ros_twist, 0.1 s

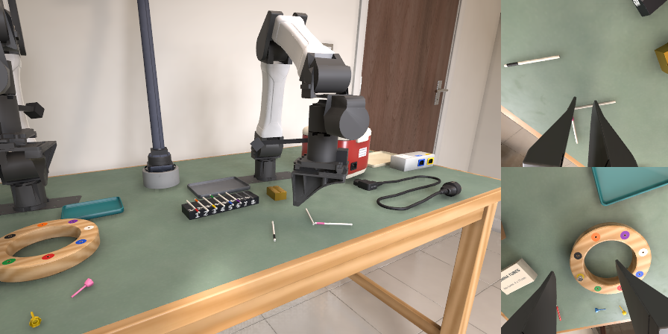R 253 -252 116, 2 -4 -100, -1 100 -4, 75. L 342 249 44, 2 0 -100, -72 69 -1, 22. Camera 844 -53 276, -90 35 -27, 36 93 0

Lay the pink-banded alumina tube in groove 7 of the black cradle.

right_twist: {linear: {x: 0.000, y: 0.000, z: 0.000}, angular: {x: 0.00, y: 0.00, z: 0.00}}
right_gripper: {position: 0.075}
left_twist: {linear: {x: 0.145, y: 0.143, z: -0.011}, angular: {x: -0.03, y: 0.02, z: 0.76}}
left_gripper: {position: 0.022}
